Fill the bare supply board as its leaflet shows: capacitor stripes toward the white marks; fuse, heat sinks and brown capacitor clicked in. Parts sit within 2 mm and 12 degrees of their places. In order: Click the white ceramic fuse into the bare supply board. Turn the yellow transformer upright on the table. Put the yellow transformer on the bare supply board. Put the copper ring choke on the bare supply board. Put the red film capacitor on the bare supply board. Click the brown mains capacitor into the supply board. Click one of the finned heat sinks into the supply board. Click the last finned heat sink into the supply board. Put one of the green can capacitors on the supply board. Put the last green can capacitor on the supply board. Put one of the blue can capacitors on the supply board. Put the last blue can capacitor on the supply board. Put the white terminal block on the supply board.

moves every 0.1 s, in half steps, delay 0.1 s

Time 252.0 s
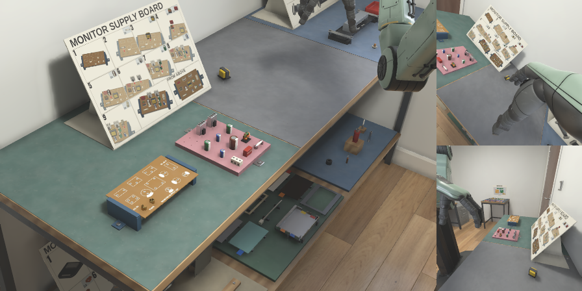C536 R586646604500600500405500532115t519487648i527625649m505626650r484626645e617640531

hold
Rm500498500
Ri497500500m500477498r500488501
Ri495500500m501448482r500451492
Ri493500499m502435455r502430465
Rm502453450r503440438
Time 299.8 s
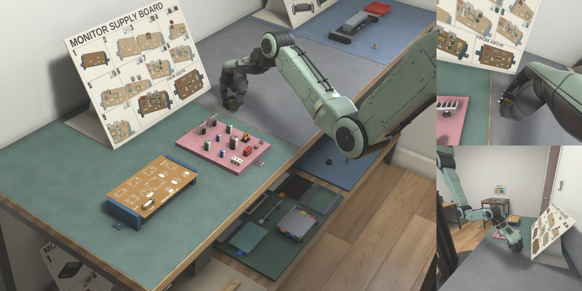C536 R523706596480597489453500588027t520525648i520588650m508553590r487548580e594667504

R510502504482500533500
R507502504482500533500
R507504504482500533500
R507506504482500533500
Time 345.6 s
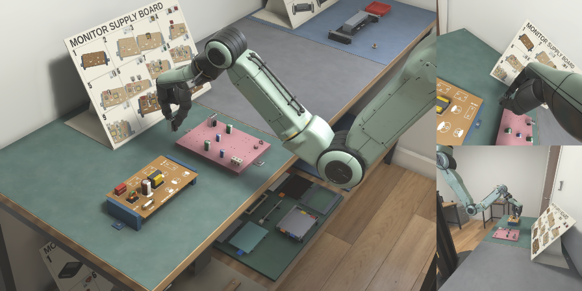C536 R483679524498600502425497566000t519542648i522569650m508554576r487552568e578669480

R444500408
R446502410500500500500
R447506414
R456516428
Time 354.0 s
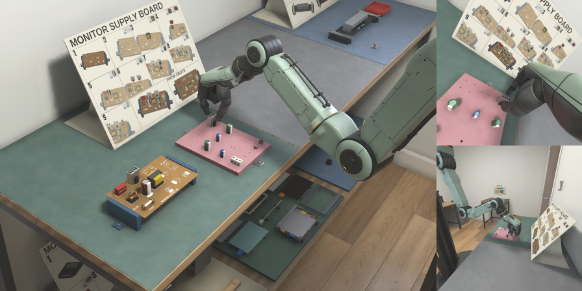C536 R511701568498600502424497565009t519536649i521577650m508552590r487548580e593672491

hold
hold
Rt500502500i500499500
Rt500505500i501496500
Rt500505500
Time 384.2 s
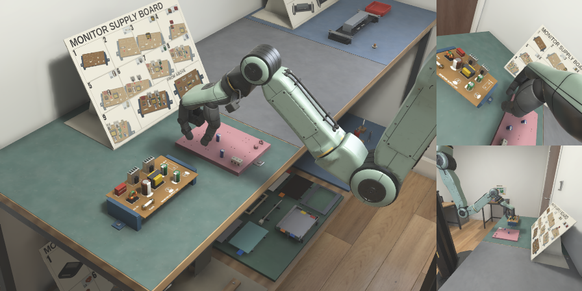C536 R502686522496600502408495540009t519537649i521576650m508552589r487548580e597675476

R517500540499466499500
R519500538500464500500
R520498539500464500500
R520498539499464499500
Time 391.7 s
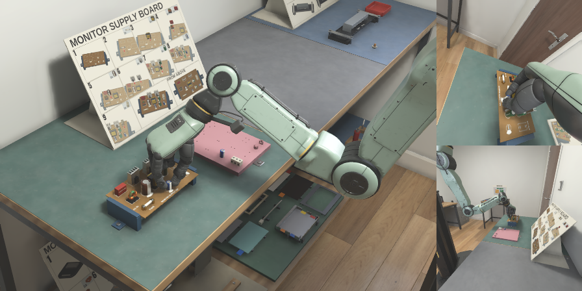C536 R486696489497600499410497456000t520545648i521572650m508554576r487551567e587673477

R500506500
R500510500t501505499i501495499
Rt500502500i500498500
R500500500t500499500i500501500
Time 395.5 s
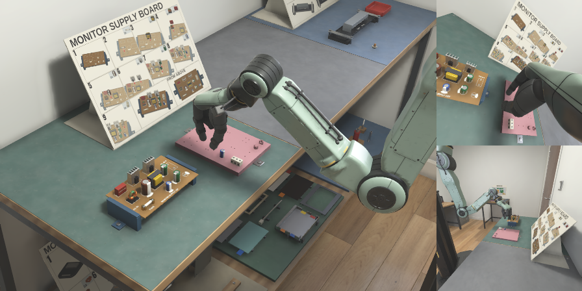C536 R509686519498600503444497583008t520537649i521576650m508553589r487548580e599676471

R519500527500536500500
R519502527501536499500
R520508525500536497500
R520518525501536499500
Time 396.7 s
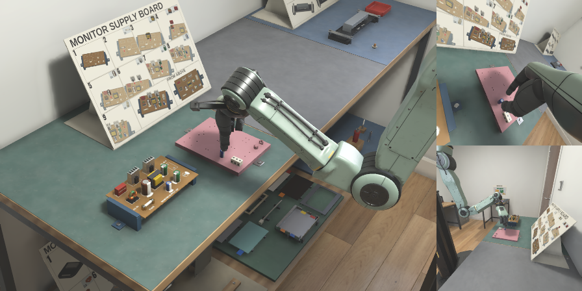C536 R518696532499600503498497600008t520537649i521576650m508553589r487548580e596675472

hold
R499502501501496499500
R499506501
R499514501500496500500
R499522501
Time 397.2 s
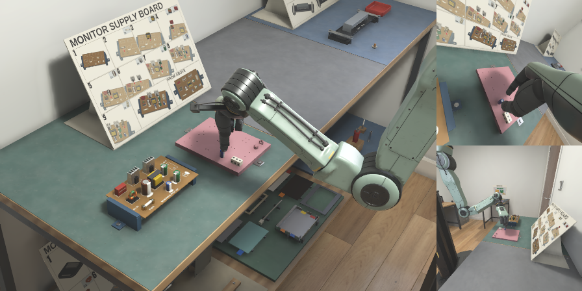C536 R517697532500600503496497600008t520537649i521576650m508553589r487548580e596675472

R500526500500498500500
R500526500
R500520500
R500512500t500501500i500497500
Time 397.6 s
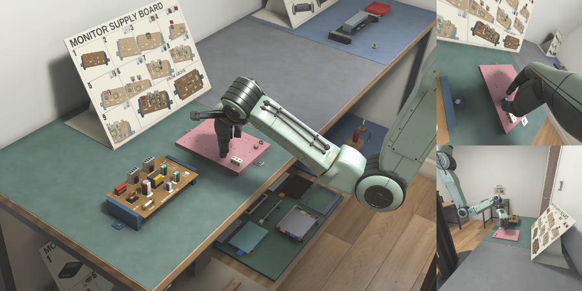C536 R517703532500600503495497600008t520537649i521576650m508553589r487548580e599676472

R500506500t500504500i501494500
R500504500i501494500
Rt500504500i501493500
R500502500t500504500i500494500
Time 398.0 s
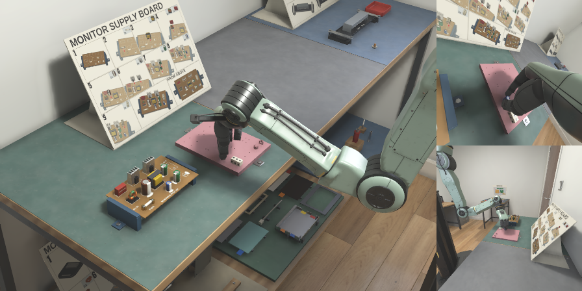C536 R517704532500600503495497600002t520541649i522570651m507553589r487548580e599676471

Rt500501500i500497499
Rt500504499i500495498m500500499r500500499
Rt501508497i501492496m501500496r500500496
Ri501493497
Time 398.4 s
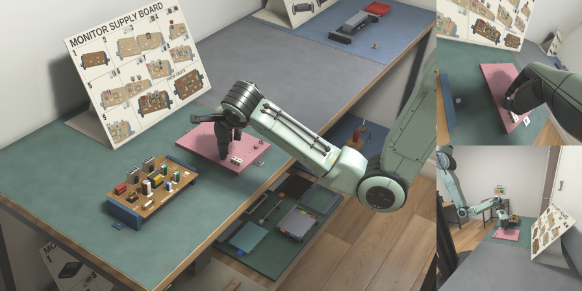C536 R517704532500600503495497600001t519541649i522568650m507553589r487548579e599676471

R500498500t501509498i502492498m500500496r500500496
R500492500i501492498m500500496r500500497
R500482500i501491498m500500496r500500497
R497466497500496500500m500500496r500501497
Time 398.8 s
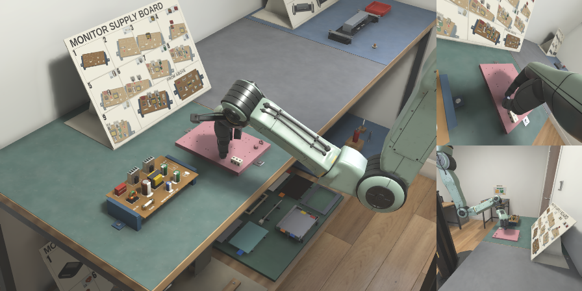C536 R517703532500600503495497600000t520542649i522569651m508553583r487548574e599676471

R496452493500490500500m500500496r500501497
R493446487500482500500
R487446485500474500500m500500497r500501497
R484456479499468499500m500501497
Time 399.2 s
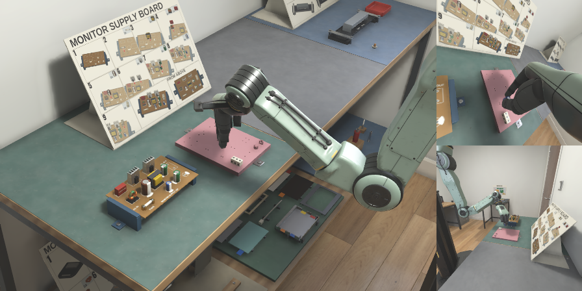C536 R516693530499600504485496599000t520542649i522568651m508553579r487549571e597676472

R481470476499464499500
R481484476500464500500r500501498
R481494476499464501500
R481500476499462501500
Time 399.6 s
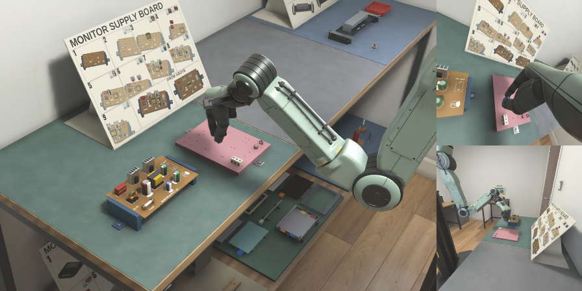C536 R511687524499600503456497590000t520542649i522568651m508554576r487551568e598676472

R481500476500462500500
R483500475500462500500
R481500476499462501500
R483500477499464501500
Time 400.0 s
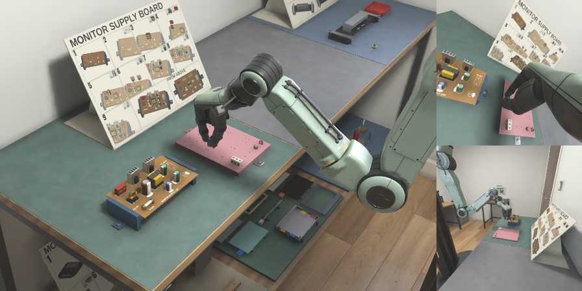C536 R508687519499600503434497575000t520542649i522568651m508554576r487551567e599676471

R481500476499464501500
R481500476499464501500
R481500476499462501500
R483500477500462500500
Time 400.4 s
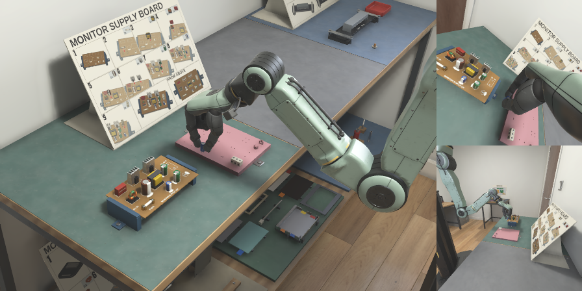C536 R504687514498600502416497554000t520542649i522568651m508554576r487551567e600676472

R481500476500464500500
R481500476499464501500
R481500476499462501500
R483500477499464501500
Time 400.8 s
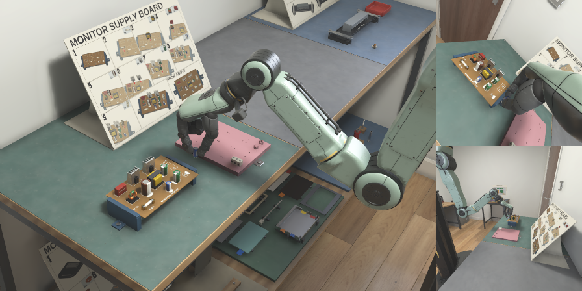C536 R500687509497600502404497528000t520542649i522568651m508554576r487551567e598676473

R483500477499466501500
R486504480500470500500
R489510486500476500500
R493522490499486499500
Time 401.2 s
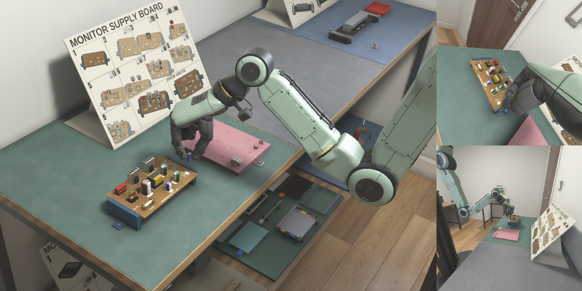C536 R496688504497600501400497501000t520542649i522568651m508554576r487551567e595675475

R497532494497492500500
R500528497
R500520500
hold
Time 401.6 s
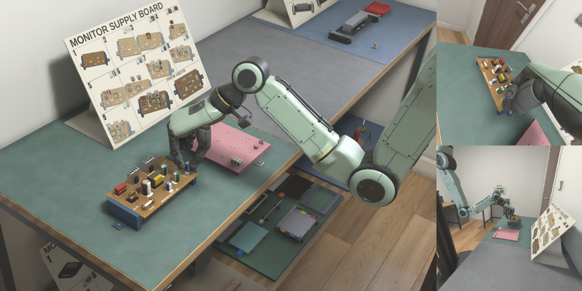C536 R495694503497600500400497498000t520542649i522568651m508554576r487551567e596675475

hold
hold
hold
R499502499503500500500
R497502497503502500500
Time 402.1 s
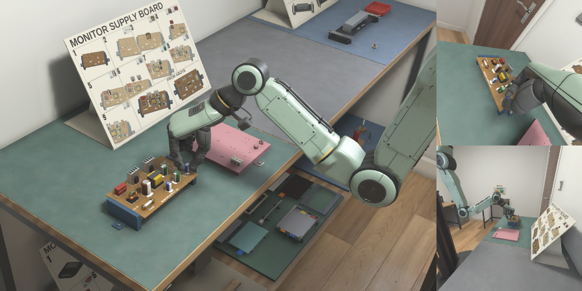C536 R495694503497600500400497498000t520542649i522568651m508554576r487551567e597675475

R499502499
R497502500
R497504503
R497506503
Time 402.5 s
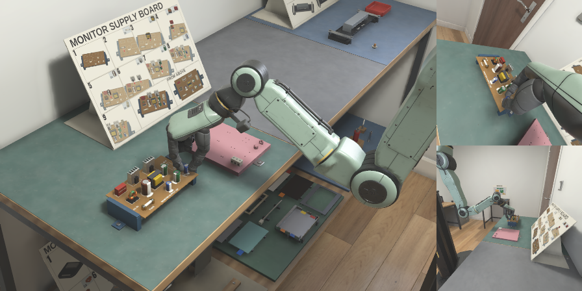C536 R495695503497600501400497499000t520542649i522568651m508554576r487551567e597675474

R500506500
R501504499
hold
hold
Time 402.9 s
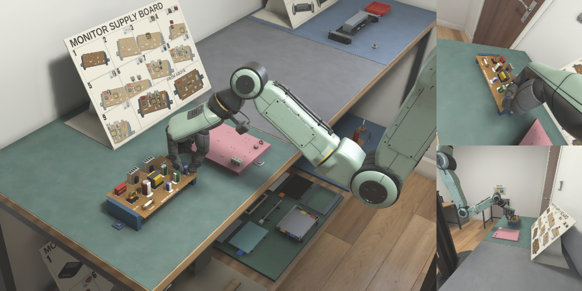C536 R495696503497600501400497499000t520542649i522568651m508554576r487551567e597675474

R500506500
R500510500t500506498i501494498r500501500
Rt500502499i500498499r500501500
Rt500499500i500501500r500499500
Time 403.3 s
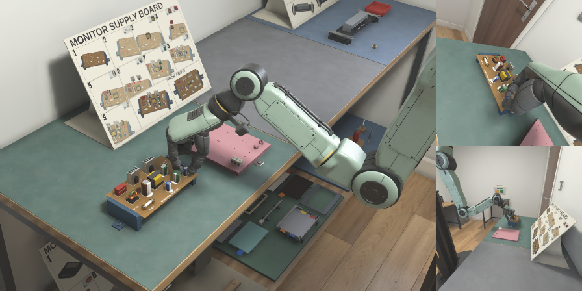C536 R495697503497600501400497499001t519541649i521569651m508554576r487552567e597675474

Rr500499500
R500500500t500499500i500501500
Rt500499500
Rt500497500i499503500
Rt500495500i499506500m500499503r500499504
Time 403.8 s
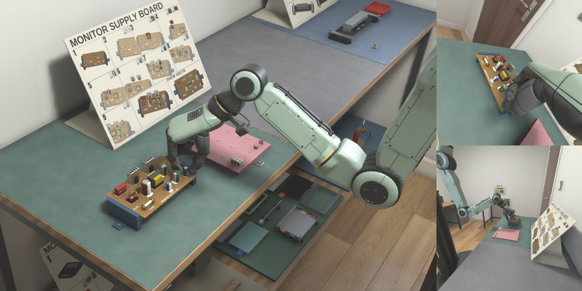C536 R495697503497600501400497499004t519539649i521571651m508554576r487551567e597676474

Rt500497500i499505500m500499504r500499506
Rt501500500m500499509r500498509
R500496500t500501500m500500506r500499507
R500490500t500501500i500499500m500501505r500499506
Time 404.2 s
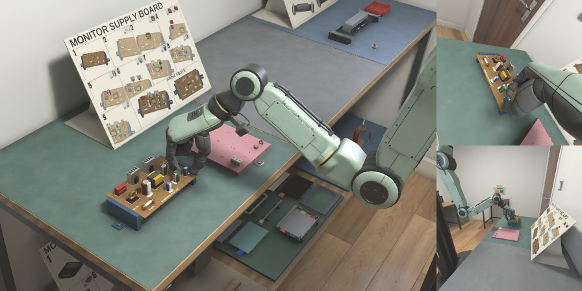C536 R495697503497600501400497499008t520537649i521576651m508553584r487548576e597675474

R500478500t500498500i500501499m500500503
R500464500t500495500i499505499m500500503r500500502
R503458503500502500500t500492500i499509500
R510466507499506499500t500493500m500500502
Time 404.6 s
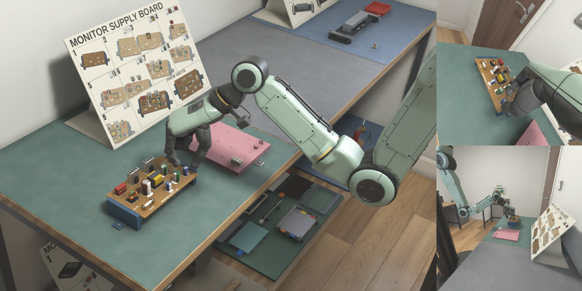C536 R495691503496600501400496499013t519534649i520578650m508553587r487548579e596675475

R520476514500512497500
R531488522501518499500i500501500
R544498529500526500500m500499501
R553500538499532499500
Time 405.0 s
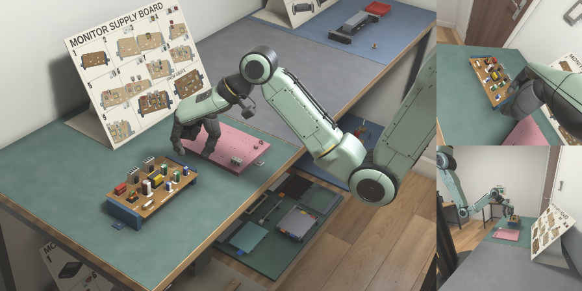C536 R502687508497600501401497513021t519529649i520583650m508553589r487548579e598676474

R555500541499534499500
R558504541500536497500
R558510541500536497500
R558520541500536497500
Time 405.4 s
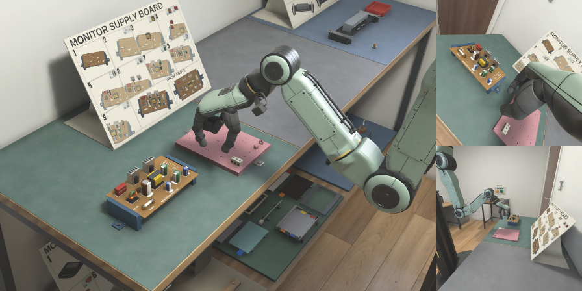C536 R513687516498600501407498536021t519528649i520583650m508552590r487548579e604677472

R554530539500534497500
R545540534500528497500
R535538527501522499500
R524528515501514499500
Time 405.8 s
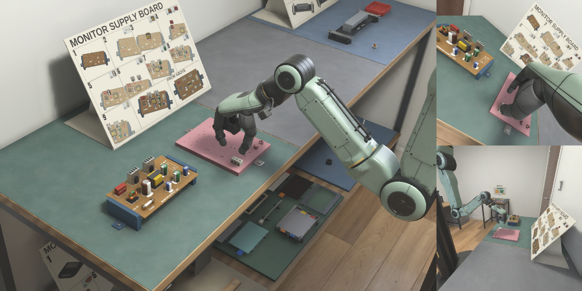C536 R524695525499600500419499558021t519528649i520583650m508552590r487548579e614678466

R514514508501508499500
R504506504
hold
R500500500500500500500
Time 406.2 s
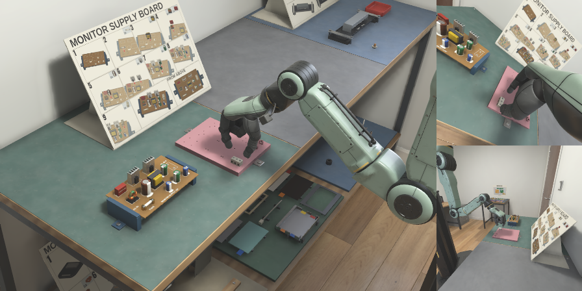C536 R526697526500600501421500561021t519528649i520583650m508552590r487548579e615678465

hold
R501502499
R500510497
R500518497
R499528499
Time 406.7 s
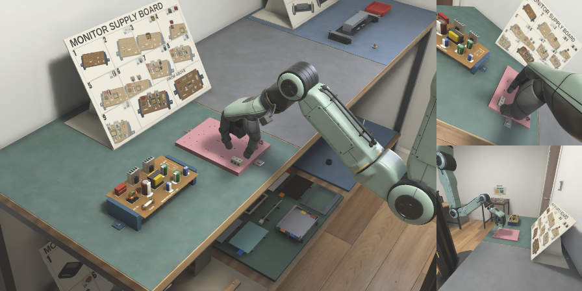C536 R526698526500600501421500561021t519528649i520583650m508552590r487548579e616678465

R500532500
R500524500
R500516500t500504500i500495500
R500508500t500506500i500494500
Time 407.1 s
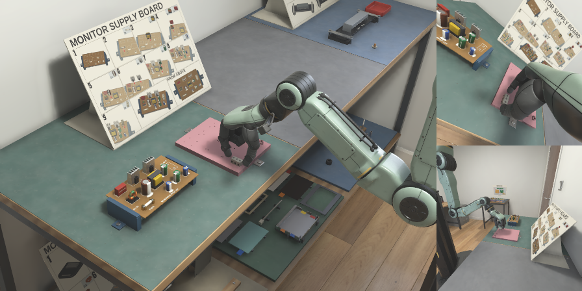C536 R526704526500600500421500561021t519528649i520583650m508552590r487548579e618677464

R500504500i500493500
Rt500505500i501493500
Rt500501500i500497500
Rt501504499i501494498m500500499r500500499
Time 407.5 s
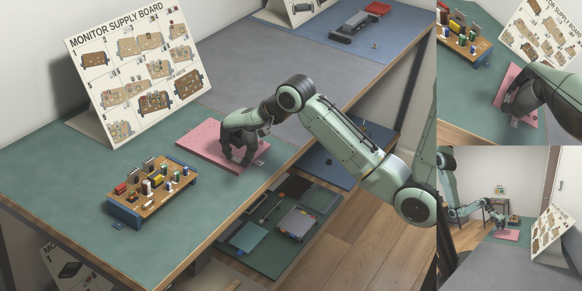C536 R526705526500600501421499561013t519533649i520578651m508552590r487548579e618677463

Rt501508498i501492497m500499496r500500496
hold
Rt501510498i501492498m500500496r500500496
R500496500m500500496r500500497
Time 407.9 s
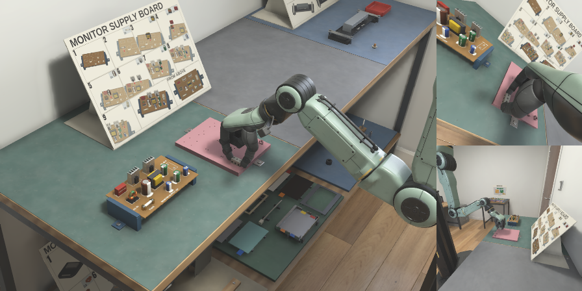C536 R526705526500600501421500561011t519534649i521576650m508552587r487548576e618677463

R500490500m500500496r500500497
R500478500t500508498i501491498m500500496r500501497
R499462499
R487448496m500500496r500501497
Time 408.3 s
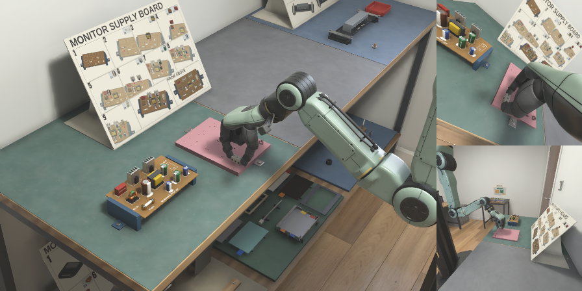C536 R526702526500600501421499561011t519534649i521577650m509552582r487549572e618677464

R469442489
R449446480t501509498m500500497r500501497
R428456474m500501498
R412472467
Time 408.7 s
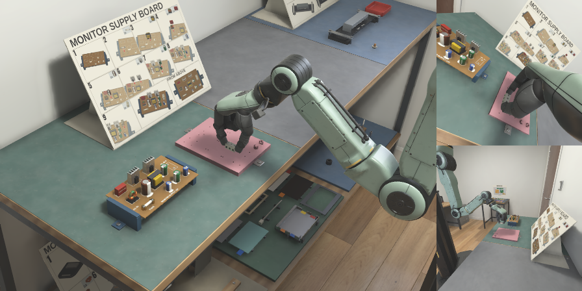C536 R518690522500600501421499561011t519534649i521576650m509552578r487550569e606677471

R405486462m500502499r500502499
R405494462
R409498467
R423502472
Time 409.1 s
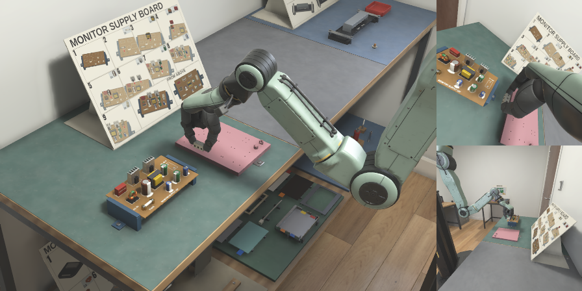C536 R500687515500600501421500561012t519534649i521576650m509554576r487552568e594675473

R443508478
R466518486
R486528494
R496532499
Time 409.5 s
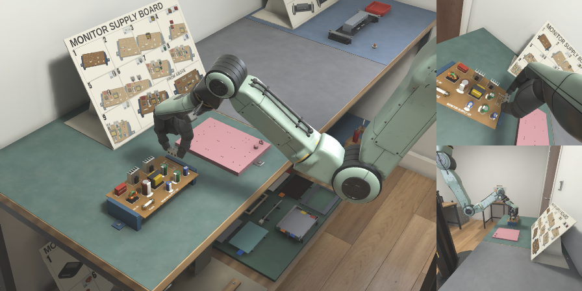C536 R487689510501600501421500561012t519534649i521576650m509554576r487552567e586673474

R500526500
R500516500
hold
hold
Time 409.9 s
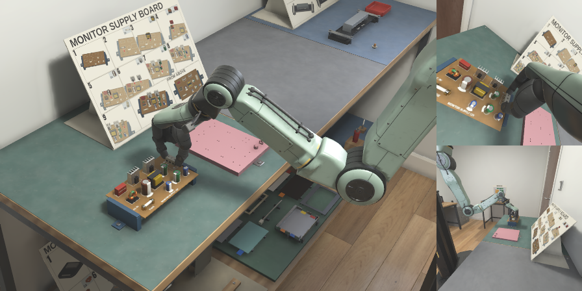C536 R486695510500600500421500561012t519534649i521576650m509554576r487552567e588673473

hold
R499502501501502499500
hold
R497502500
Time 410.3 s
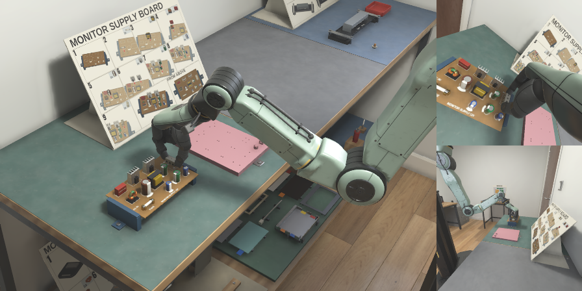C536 R486695510500600501421500562012t519534649i521576650m509554576r487552567e588673473

R499502501500502500500
R500504503
R499506504
R499506501
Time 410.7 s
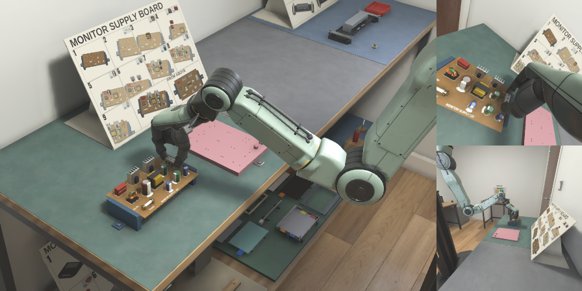C536 R486696510501600501422500563012t519534649i521576650m509554576r487552567e587673473

R500504500
R501502499
hold
hold
R500506500t502509498
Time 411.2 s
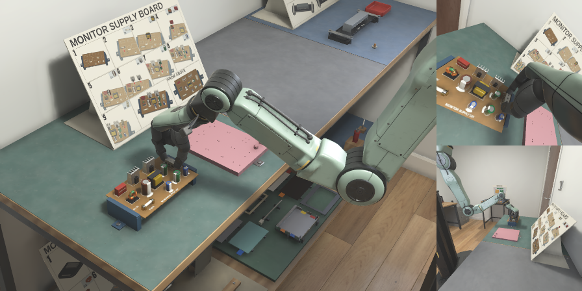C536 R486696511501600501422500563012t519534649i521576650m509554576r487552567e588673473

R500508500t502507499i501494499
Rt500502500i500498500
R500498500t499500500i500500499
Rt499499500i500500499
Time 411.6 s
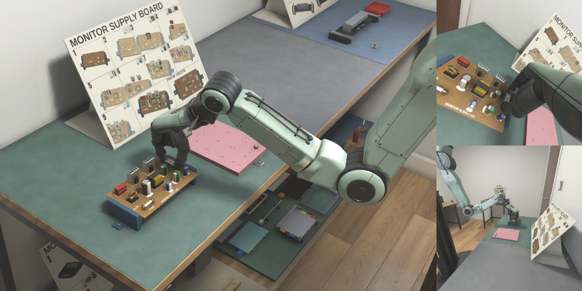C536 R486697511501600501422500563013t520533649i520577651m509554576r487552567e588673473

R497498503t500499500i500501500
Rt500499499i500501500
Rt500497499i500503500
Rt500495500i499505500m500499503r500498503
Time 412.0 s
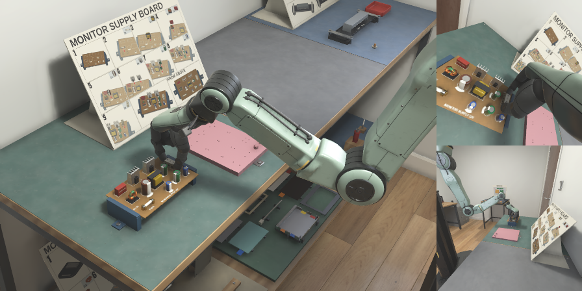C536 R485697511501600501422500563016t519532649i520579650m509554576r487552567e588673473

Rt500497500m500498508r500497507
Rt501500500m499498509r500497508
R499496499m499500507r500498508
R500488500m499501506
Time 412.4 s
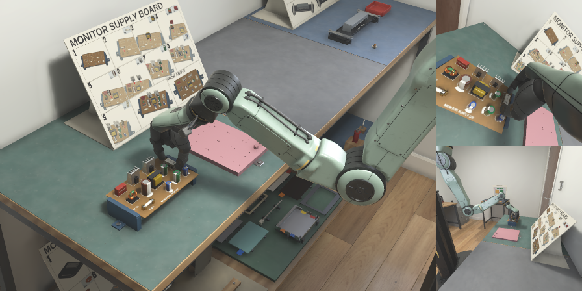C536 R485697511501600501422500563020t519529648i520584650m508552584r487549575e587673473

R500476500i500499499m500500503r500500503
R501460499m500500503r500500502
R507444499t500497501i500502500
R521436498t500494500i500506500
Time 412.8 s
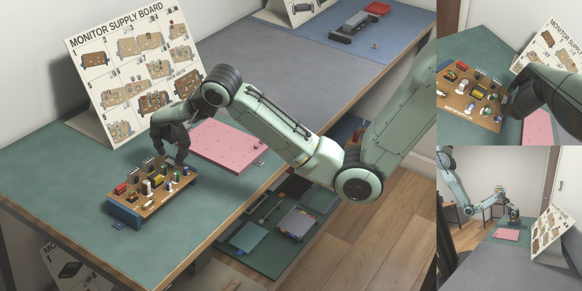C536 R485690511500600501422499563019t520530648i520583650m508552589r487548579e585672474

R538434498t500491500i500509500
R555432495t500489500i500510500
R559434494t500490500i500509500
R544442496
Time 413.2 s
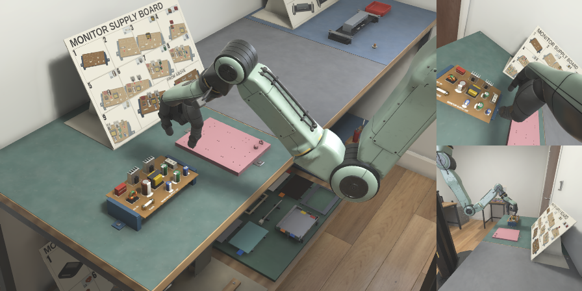C536 R493677510500600501422499563032t520521649i520592650m508552589r487548580e585672474

R525458500
R510478501
R503496500
R500508500
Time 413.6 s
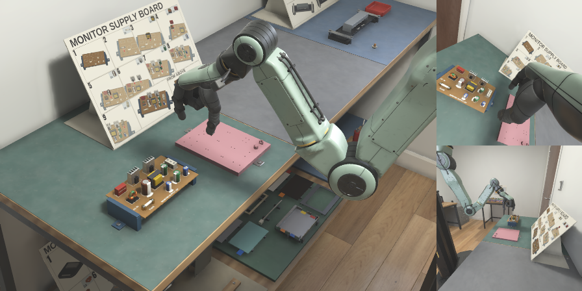C536 R500668510500600501422499563041t519515649i520597650m508552589r487548580e583672475

R500512500
R500508500
hold
hold
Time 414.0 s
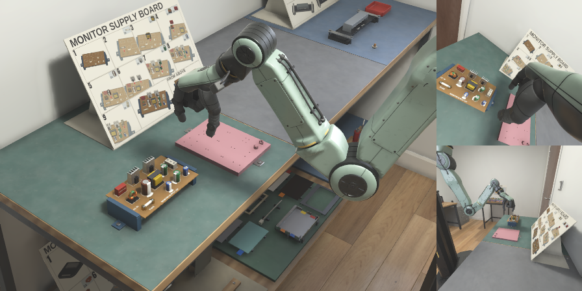C536 R500669510501600501422500563041t519515649i520597650m508552589r487548580e584672475

hold
hold
hold
hold
